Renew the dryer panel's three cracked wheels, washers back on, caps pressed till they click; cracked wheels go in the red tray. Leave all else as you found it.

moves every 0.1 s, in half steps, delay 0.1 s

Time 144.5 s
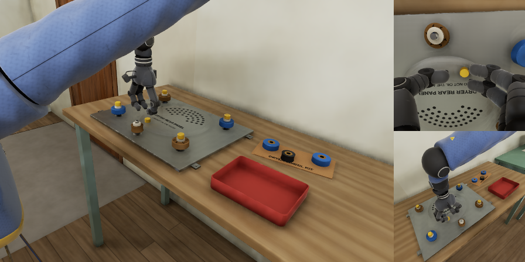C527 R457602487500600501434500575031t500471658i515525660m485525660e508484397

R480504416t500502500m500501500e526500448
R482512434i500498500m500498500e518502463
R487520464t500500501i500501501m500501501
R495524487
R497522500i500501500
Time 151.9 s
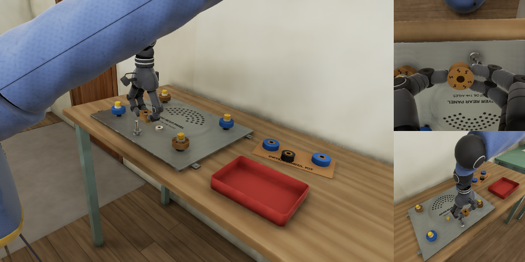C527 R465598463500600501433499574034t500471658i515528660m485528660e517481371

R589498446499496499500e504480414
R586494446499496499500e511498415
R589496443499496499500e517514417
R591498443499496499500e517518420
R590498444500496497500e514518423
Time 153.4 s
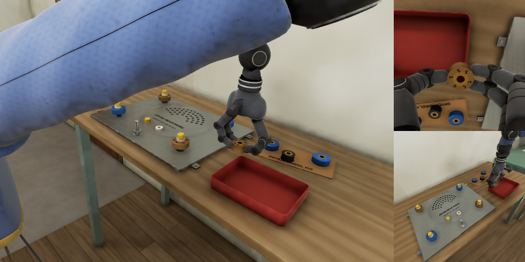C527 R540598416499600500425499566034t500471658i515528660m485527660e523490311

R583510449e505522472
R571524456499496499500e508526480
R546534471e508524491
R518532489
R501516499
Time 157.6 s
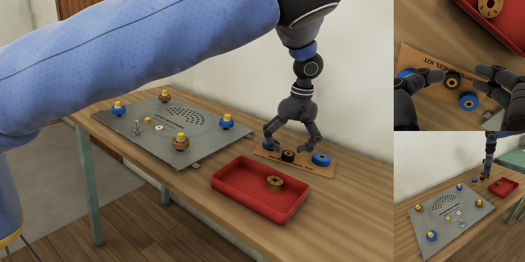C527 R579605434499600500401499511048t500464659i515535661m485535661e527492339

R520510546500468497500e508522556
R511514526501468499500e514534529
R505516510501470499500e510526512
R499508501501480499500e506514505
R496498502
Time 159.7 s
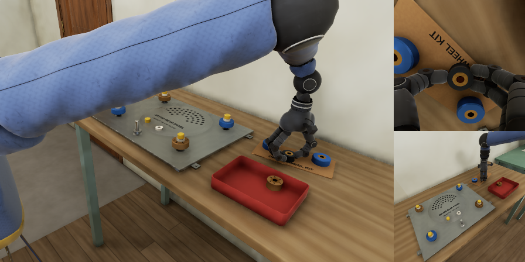C527 R585618442500600500402500481034t500471658i515527660m485528659e530501351

Ri500493498
hold
hold
R497494500
hold
hold
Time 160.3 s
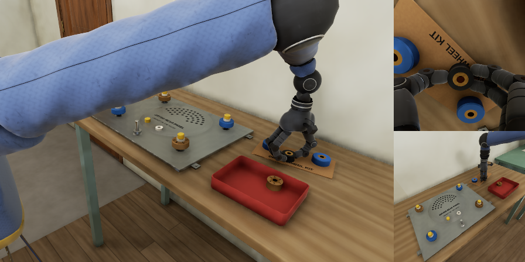C527 R585618442500600500402500481034t500471658i515527660m485528660e530501351

hold
R496486499
R496472499
R497456500
R496442502500502500500
R482428505500510500500
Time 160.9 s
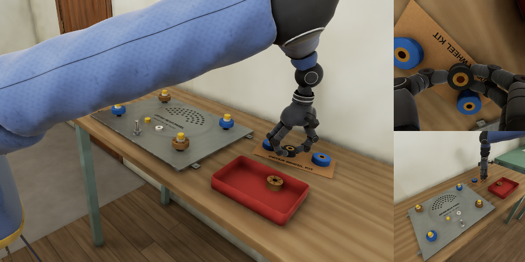C527 R584612442500600500402500481034t500471658i515527660m485528660e529499350

R461422507499518499500
R431442512499522499500e488474492
R406470519500522500500e494486492
R397488522499522501500e498496490
R395496522500524503500e501502496
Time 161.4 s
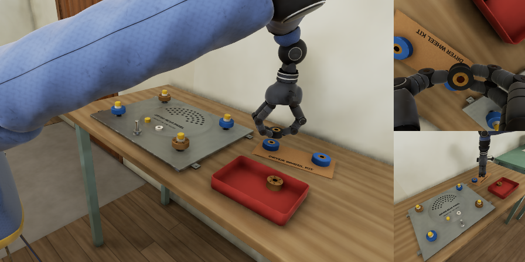C527 R568598445501600500400501498034t500471658i515527660m485528660e526491346

R393498524500524503500e501502499
R392498522501522501500e503504503
R392498522501522501500e493486510
R393498521500522503500e485474519
R393496524500522503500e488482522
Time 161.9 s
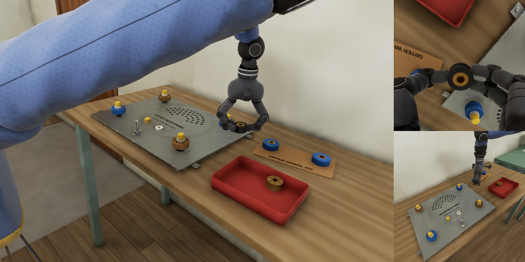C527 R540598451501600500402501520034t500471658i515527660m485528660e525488345

R393498524500524503500e497496521
R395498522500524503500e499502524
R393500521500522503500e498502528
R392500522501522501500e497502533
R392498522501522501500e496502537
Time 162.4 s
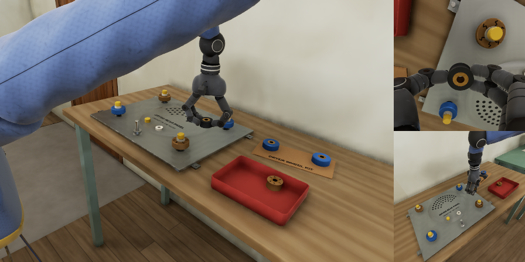C527 R512598457501600500409501541034t500471658i515527660m485528660e522484352

R393498524500522503500e494502541
R395498522500522503500e492502544
R395498522500522503500e490500548
R392498522500524503500e488500554
R393498524501524501500e486500556
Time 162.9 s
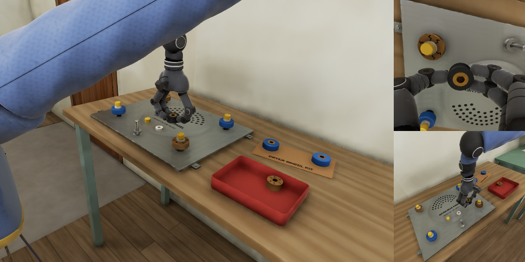C527 R483598464501600500420501560034t500471658i515527660m485528660e519483364

R395498522501522501500e485502557
R397500519500522503500e482504560
R404506518500520503500e482506557
R431514515500512503500
R462516508
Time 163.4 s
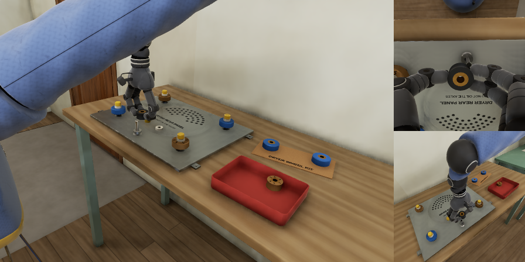C527 R457600469501600500433501575034t500471658i515527660m485528660e513481381

R485512502
hold
hold
R496496502
hold
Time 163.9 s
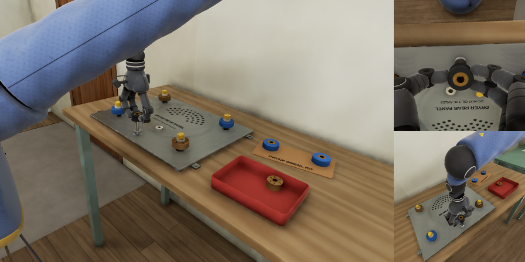C527 R454602470500600500434500575034t500471658i515527660m485528660e513483385

hold
hold
R500500500t500507498i500492497
hold
R497498500
hold
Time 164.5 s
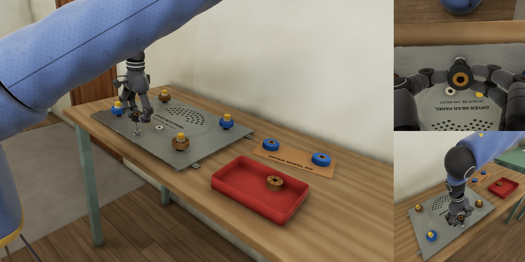C527 R454602470500600500434500575034t500471658i515527660m485528660e513483385

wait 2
R494500500
R494504500
R494506500
R497508500
R497510500
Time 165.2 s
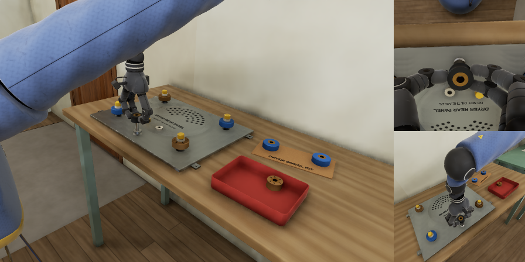C527 R453603470500600500434500575033t500471658i515527660m485527660e513484386

R497512500
R497510500t500505498i500494497m500495498
R497510500t500504499
R497510500
R497510500i500495498
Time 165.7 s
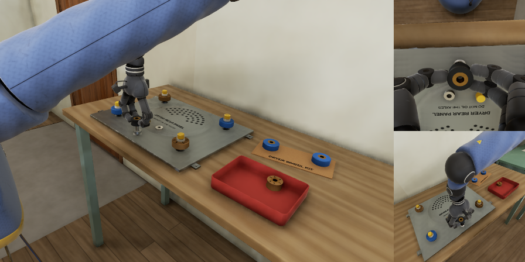C527 R453607470500600500434500575034t500471658i515527660m485527660e514486387

R497508500
R497508500
R500508500
R500510500e500504503
R497510500
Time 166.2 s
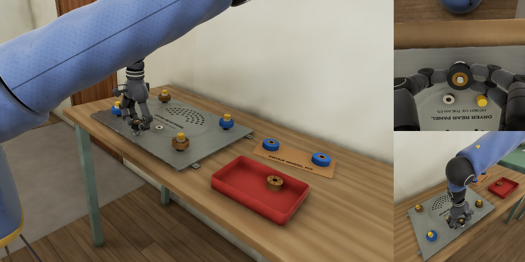C527 R453610470500600500434500575034t500470659i515527660m485527660e515488388

R497508500501502499500t500506497i500494497
R497508500t500505498i500495498m500496499
R497506500500500500500
hold
hold
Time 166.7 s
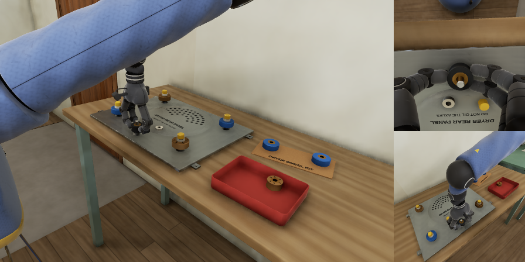C527 R453613470500600500434500575034t500471658i515527660m485528660e515489389

R497498500
hold
Rt500503499i500497499m500497499
R497496500t500501500i500499500m500499500
Rt500499500i500501500m500501500
Rt500497500i500503500m500503500
Rt500496500i500504500m500504500
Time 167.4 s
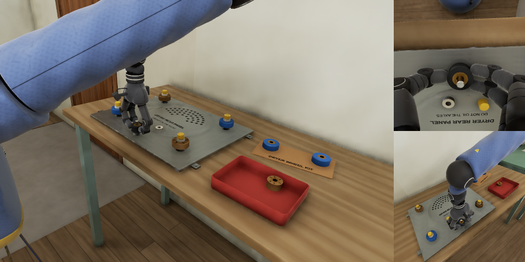C527 R453612470500600500434500575036t500469659i515528660m485528660e515489389

Rt500496500i500504500m500504500
R499492501i500504500
R499478501m500502500
R497464500t500504500i500495500m500495500
R496452499t500508500i500495500
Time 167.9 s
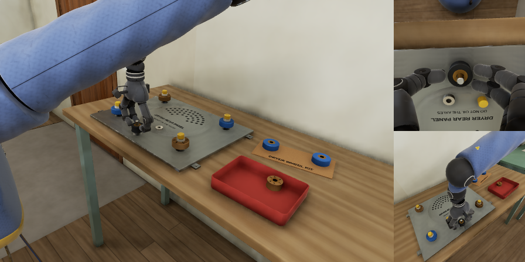C527 R454610470500600500434500575045t500465659i515533660m485533660e515488388

R507454504t500507500i500495500
R530472517i500495500m500496500e498488487
R552490529t500499500i500499500m500499500e503498491
R568498536t500501499i500497499m500497499
R566502534t500498500i500499500m500499500
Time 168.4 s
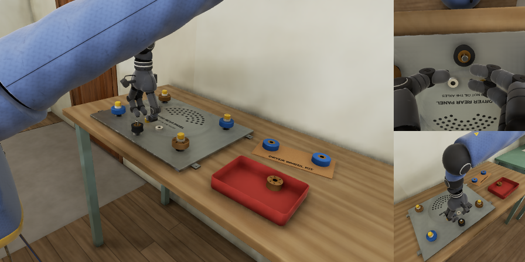C527 R462602474500600500434500575032t500472659i515526660m485527660e514484384

R552512526t500502499i500497499m500497499
R532522516t500501500i500499500m500499500
R512526508t500503499i500498499m500498499
R500524503t500501500i500501500m500501500
R497512500
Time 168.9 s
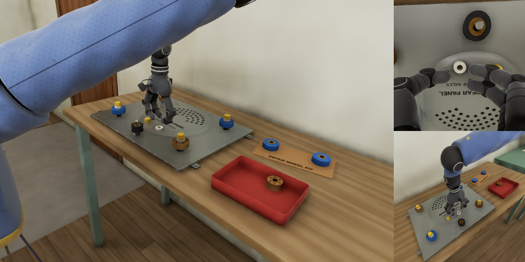C527 R472608479499600500434500575028t500474658i515524659m485524659e516488385

Rt500500501i500501501m500501501
hold
hold
R496514499e502506504
R496530499
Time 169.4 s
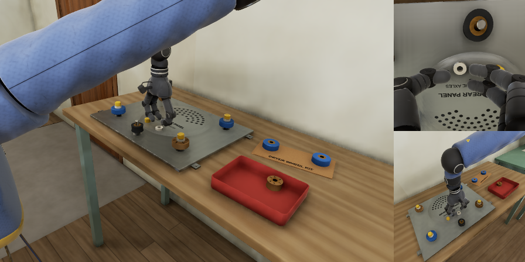C527 R472609479500600500434500575029t500474659i515525660m485525660e516489385

R496532499
R497522500t500504500i500496500m500496500
R499512499t500505500i500490500m500490500
R497506500t500505500i500495500m500495500
R497502500t500503500i500495500m500495500
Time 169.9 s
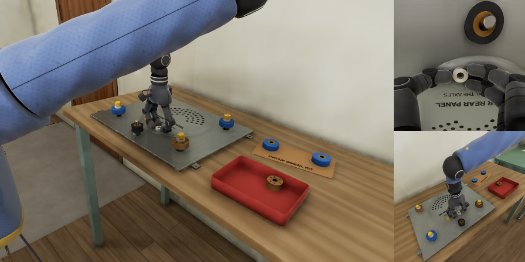C527 R472616479500600500434500575020t500477659i515520660m485520660e517493387

Rt500499500i500496500m500496500
Rt500500499i500497499m500497499
Rt500503497i500496497m500495497
Rt500507496i500495497m500495497
hold
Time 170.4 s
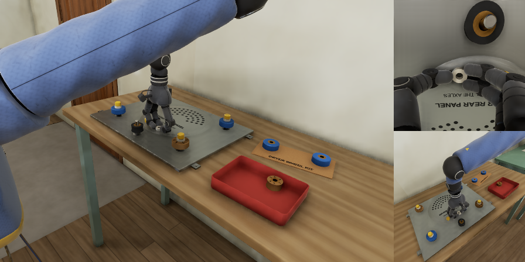C527 R472616479500600500434500575016t500478658i515517659m485516660e518493387

Rt500508497i500493498m500494498
hold
R497496500
R497488500m500493497
R497476500
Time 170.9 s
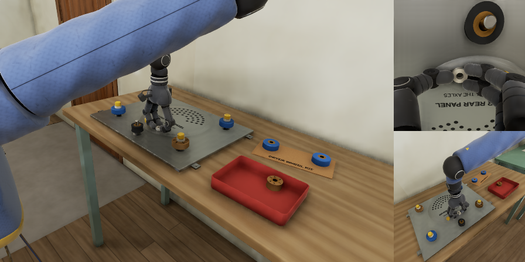C527 R472616479500600500434500575015t500479657i515517660m485517660e518493387

R497458500
R493446499e488470489
R474444490e484464488
R452448478
R429468467
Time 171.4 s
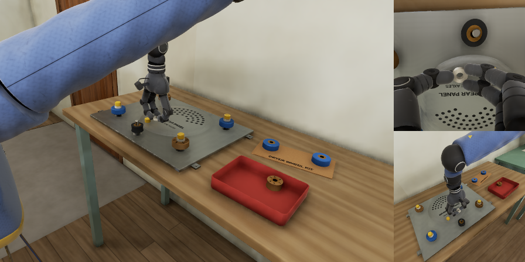C527 R469604477500600500434500575015t500479657i515517661m485517660e515486384

R421488465
R437504471
R460506482e497500509
R480504492
hold
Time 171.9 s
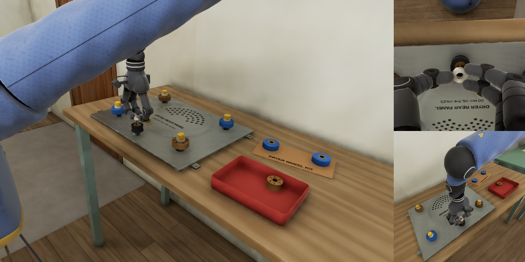C527 R454602470500600500434500575015t500479657i515517661m485517660e513483385

Rt500506498i500492495m500493496
R497498500
hold
R496502502
R496506502
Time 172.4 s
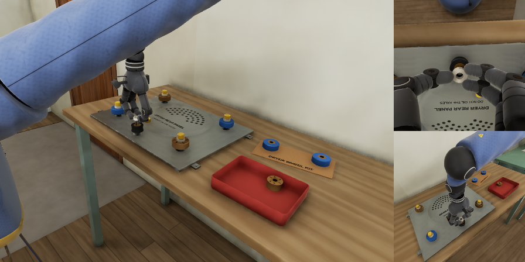C527 R454603470500600500434500575015t500479658i515517660m485516660e513483385

R496508502
R497508500
R497508500
R499510499
R497512500
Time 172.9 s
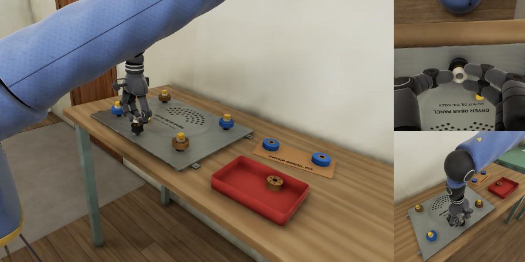C527 R453605470500600500434500575015t500479658i515517660m485516660e513485387

R497510500
R497510500
R497508500
hold
hold
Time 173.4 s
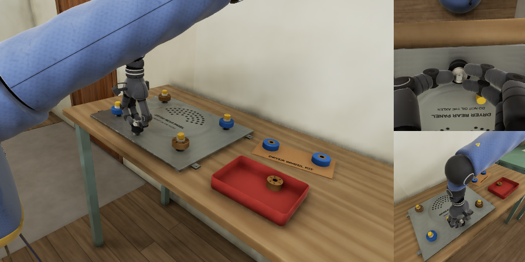C527 R453608470500600500434500575015t500479658i515517660m485516660e514487388

hold
Rt500506498i500494497m500495497
R499496501t500502499i500497499m500498499
Rt500499500i500501500m500501500
R497494500t500498500i500502500m500502500
R497490500t500497500i500503500m500504500
R497484500t500500499i500500499m500501500
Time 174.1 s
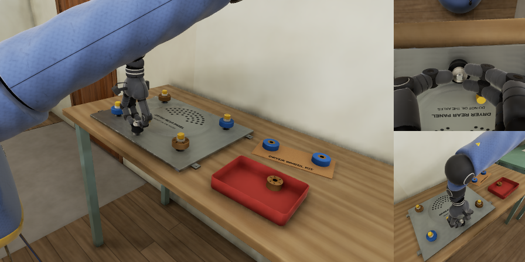C527 R453608470500600500434500575017t500477658i515517660m485517660e514487388

R497476500t500498500i500505500m500505500
R499472504i500504500
R505480532t500499501e488490513
R511490565e479496538
R514496587
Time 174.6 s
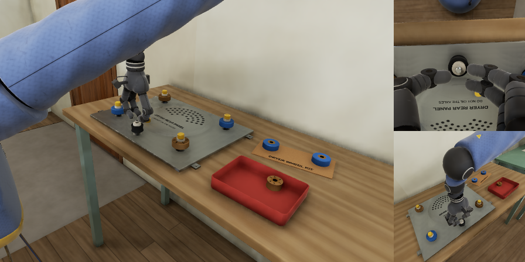C527 R454603473500600500434500575024t500475658i515522660m485522660e512484388

R516500589
R514510573
R509520555
R504526531
R499526510
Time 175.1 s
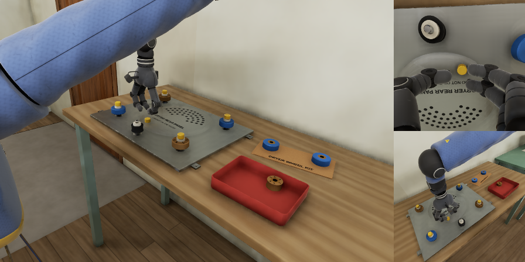C527 R459605493499600499434500575025t500475659i515523660m485523660e507487401

R496516499e503510506
R497504497e499500501
hold
hold
R500512500
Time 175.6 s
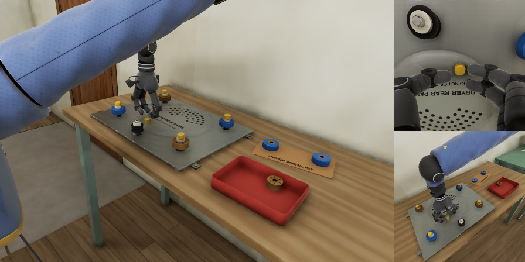C527 R459609494500600500434500575025t500475659i515523660m485523660e507488403

R500526497
R500528497
R497520500t500506500i500496500m500496500
R497512500i500495500m500495500
R497506500t500506500i500495500
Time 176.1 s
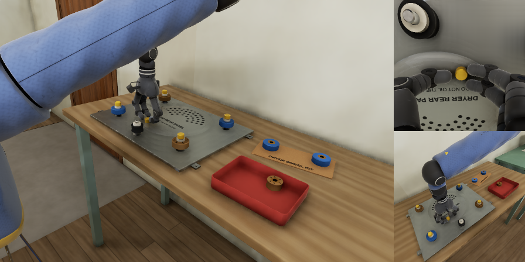C527 R459614494500600500434500575023t500476659i515522660m485522660e508492404

Rt500504500i500495500m500495500
Rt500498500i500499500m500499500
Rt500500499i500498499m500499499
Rt500503497i500497498m500497498
Rt500506496i500495497m500496497
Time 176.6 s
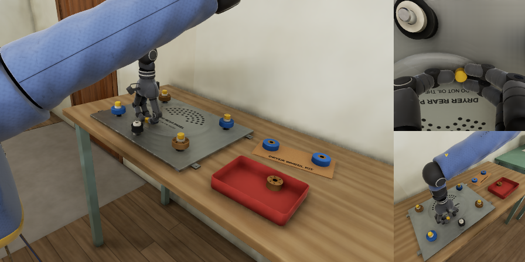C527 R459615494500600500434500575015t500480659i515518660m485517660e509493404

Rm500496498
Rt500504499i500496499m500496499
R497486500
R497474500
R497462500t500504499i500495498
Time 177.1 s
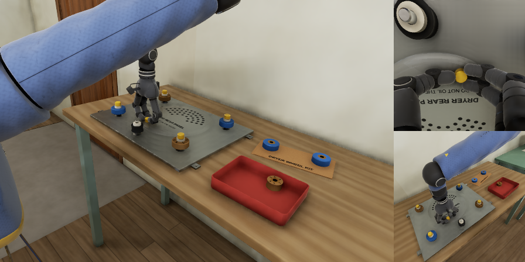C527 R459615494500600500434500575012t500482657i515517660m485516659e509492404

R496454496m500496499e492474488
R492448482e495466476
R489448462
R486466438
R483486424t500506498i500494498m500496498
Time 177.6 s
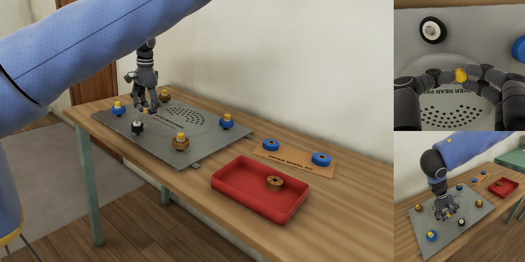C527 R458603490500600500434500575011t500482658i515517660m485515660e508484398

R480498421t500506497i500494497m500495497
R482500428t500507497i500493497m500494497e518498457
R487504450e512498470
R491504472t500507497i500492496e509504484
R494504489t500506498i500493497
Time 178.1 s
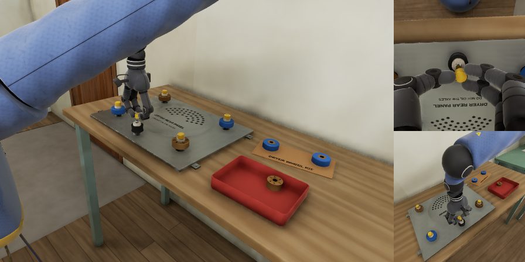C527 R454602471500600501434500575011t500483658i515516660m485515660e513483386

Rt500505498i500494497m500495498
hold
hold
hold
R497500500
R496504502
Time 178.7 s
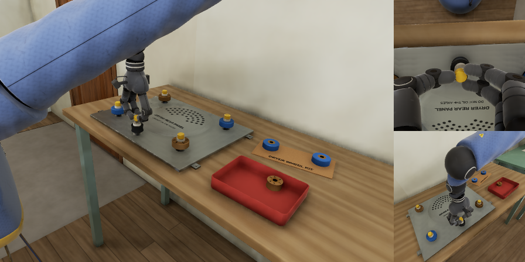C527 R454602470500600500434500575011t500482658i515516660m485515660e513483385

R496508502
R497510500
R499510499
R499512499t500506498i500493497m500494497
R497506500t500505498i500494497m500495498
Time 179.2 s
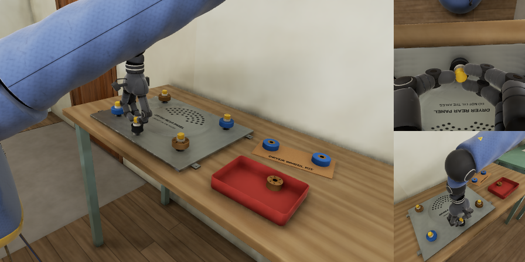C527 R454605470500600500434500575011t500482658i515516660m485515660e514485386

hold
Rt500506498i500493497m500495498
Rt500507497m500494497
hold
Rt500503499i500496499m500497499
R497498500t500499500i500500501m500500501
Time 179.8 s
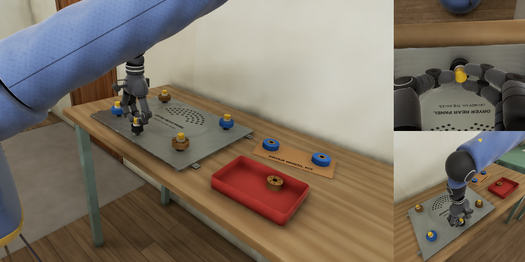C527 R454605470500600500434500575011t500482658i515516660m485515659e514485386

Rt500498500i500502500m500502500
R499498501t500497500i500503500m500503500
R497490500t500497500i500505500m500504500
R497476500t500491500i500510500m500510500
R489472509i500509500m500510500
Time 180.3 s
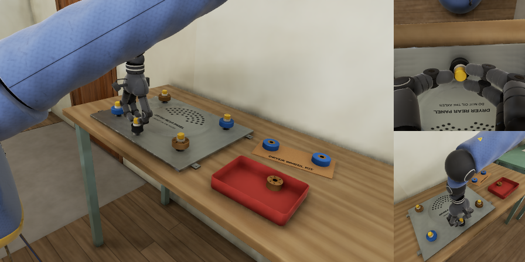C527 R454604470500600500434500575018t500478658i515520660m485518660e514485386

R475478524
R471492528e480492530
R478502523e487500526
R486510512e496508516
R494516503e505514510
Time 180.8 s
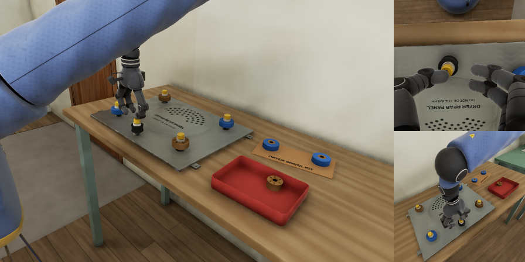C527 R449601475500600500434500575034t500471658i515528660m485527660e510482391

R497522500
R497530500
R496530502t500499504
R494526503t500499506
Rt500498508
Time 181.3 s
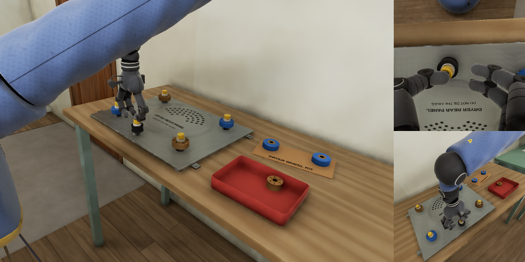C527 R449604475501600499434502576033t500472653i515528660m485527660e509484393

Rt500498509
Rt500498510
R494520503t500498510
R494514503t500497511
R494506503
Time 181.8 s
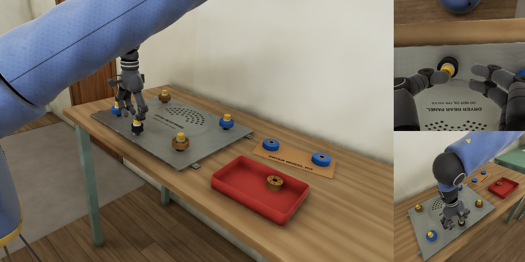C527 R449603475502600498434503575033t500472656i515528660m485527660e509483394

R496496502t500497509
R497490500
R497482500t500496505m500501500
R518480487t500495502i500502499m500502500
R548480466t500498497i500502500e526494434
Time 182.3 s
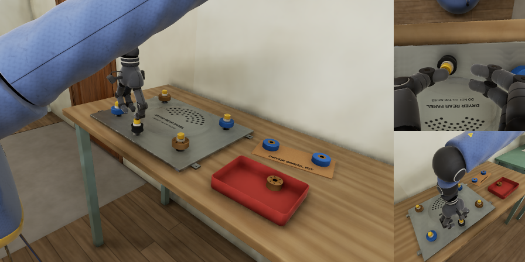C527 R449600475500600499434501575036t500469665i515528660m485528660e509482392

R576484448t500500494e535500412
R586492440t500502494e538508407
R591498440e522488406
R591498440e509476405
R588496440e514490406
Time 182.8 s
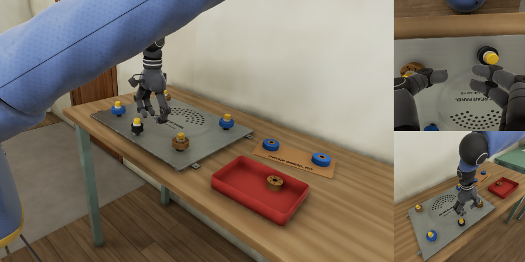C527 R471598461499600500434499575038t500469659i515530660m485529660e517480369

R591498440e521510410
R584506445
R569516455
R544524470498500496500
R517528488
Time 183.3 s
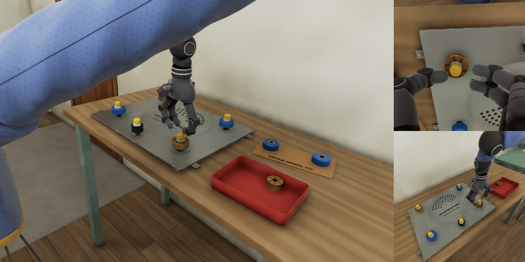C527 R494600446499600501434499575037t500469659i515530660m485529660e522482346

R499524499
R496516502
R496508502
R497502500500500500500
hold
